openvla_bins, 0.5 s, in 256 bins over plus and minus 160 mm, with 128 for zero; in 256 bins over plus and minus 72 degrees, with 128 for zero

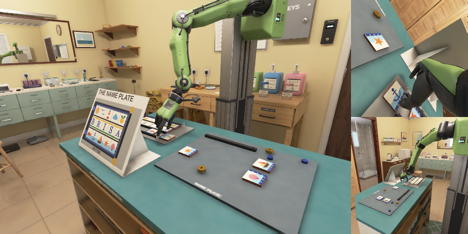R -53 60 820, -25 84 49, -51 32 -80, 42, tips 15 8 124, 15 85 125, 6 44 74, -10 40 66. Base. Camera 367, -3 -95 -32

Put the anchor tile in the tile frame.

140 117 142 122 142 140 110 128 128 128 128 128 128 128 128 128 128 128 128 128 128 128
